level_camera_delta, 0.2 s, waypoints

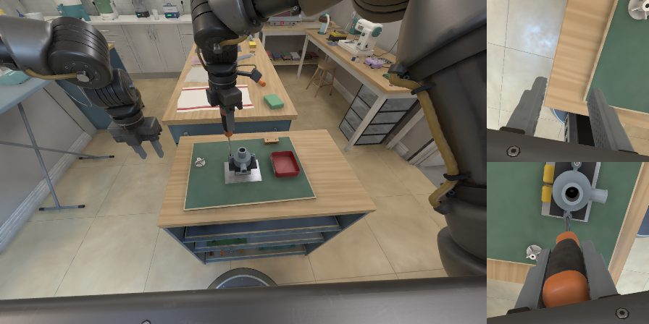R -47 304 411, 1 100 0, 47 0 -88, 29. L -289 375 351, 0 100 0, 100 0 10, 43. Base. Head -2 50. Camera 568, 0 76 65, 100 0 0

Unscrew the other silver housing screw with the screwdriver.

R500497499500499500471 L500500501 B500500500
